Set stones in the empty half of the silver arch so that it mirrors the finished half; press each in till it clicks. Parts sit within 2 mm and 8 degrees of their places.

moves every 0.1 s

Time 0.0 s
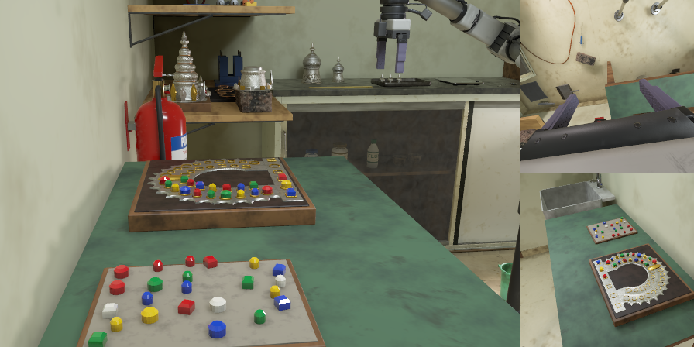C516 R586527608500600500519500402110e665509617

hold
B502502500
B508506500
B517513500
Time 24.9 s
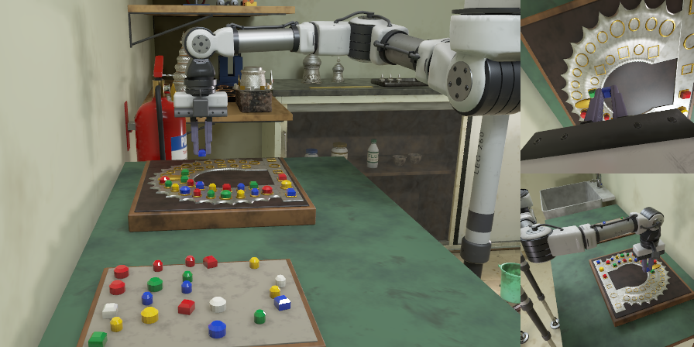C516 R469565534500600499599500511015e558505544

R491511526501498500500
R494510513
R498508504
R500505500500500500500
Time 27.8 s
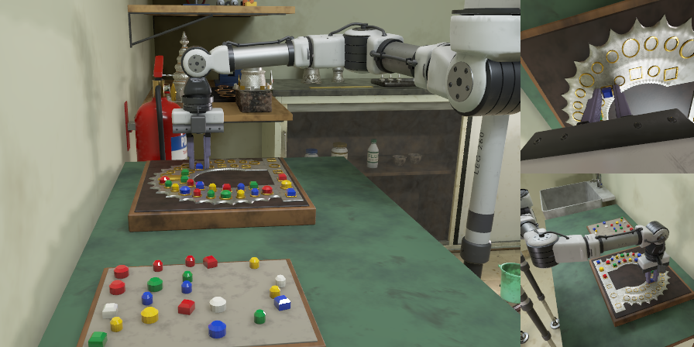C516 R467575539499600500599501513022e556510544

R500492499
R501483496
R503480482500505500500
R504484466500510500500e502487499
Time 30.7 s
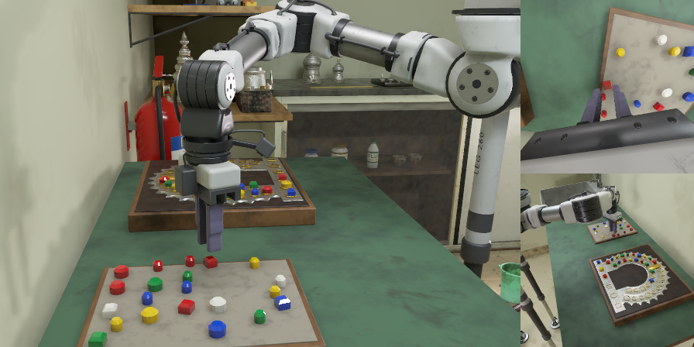C516 R484575430500600500551500414022e519498511

R500508500
R501515500
R501515500e498505499
R500511500e498502498
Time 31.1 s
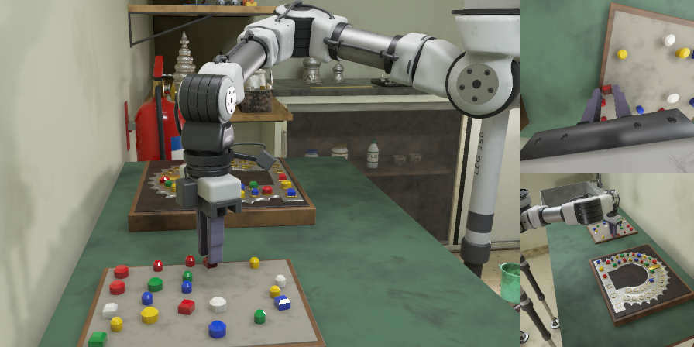C516 R484580431500600500551500414022e518500511

R500507500
R500504500
R500502500
hold
R500500500500500500478
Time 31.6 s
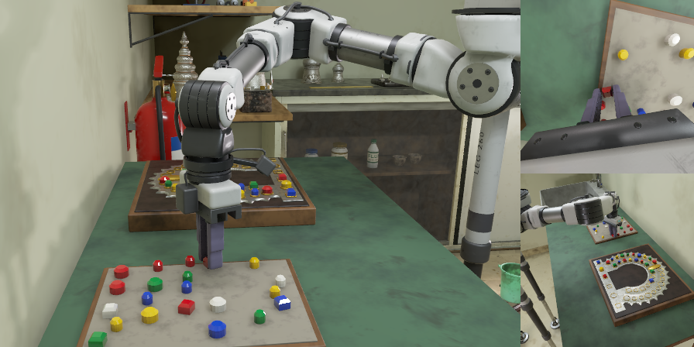C516 R484582430500600500551500414022e518501510

hold
hold
hold
hold
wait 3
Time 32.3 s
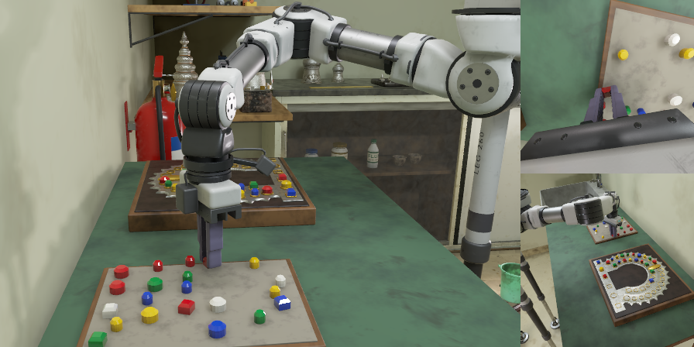C516 R484581430500600500551500414015e518501510

R500492500
R500482501
R500470507500501500500
R500464515500503500500e515480511
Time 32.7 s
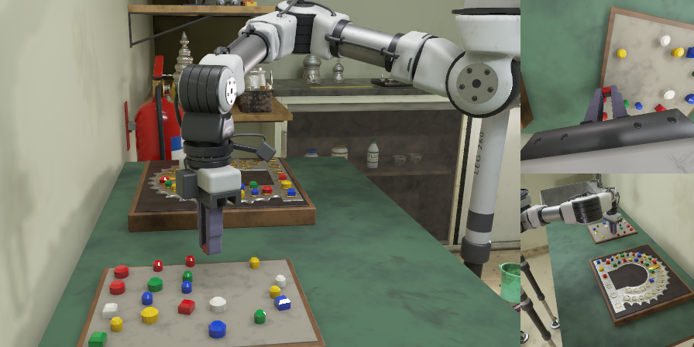C516 R484574431500600500550500413015e519498512

R499469531500505500500e524481521
R499479545500505500500e530488528
R499490553500505499500e534495532
R500497555500505499500
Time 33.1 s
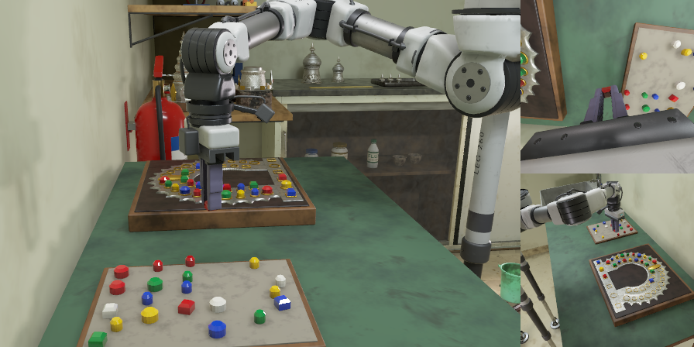C516 R483565449500600499544499410015e531492523

R499500556501506500500
R499500556501506500500e534501525
R499501556500505500500e534500522
R499501556500505500500e533501519
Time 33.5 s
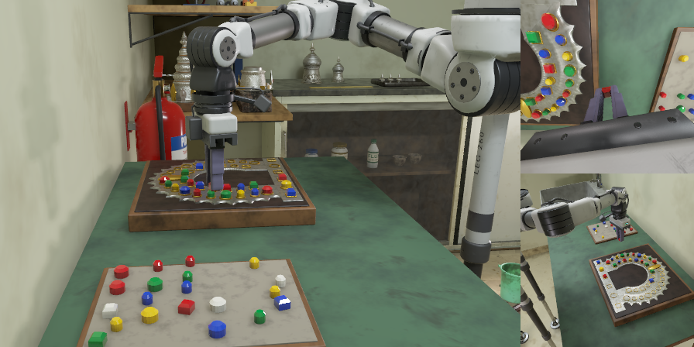C516 R482565472500600499536499407015e545493535

R499500556501506500500e530503516
R500500555501506500500e529503514
R500500555500505500500e527504512
R499501556500505500500e524504510
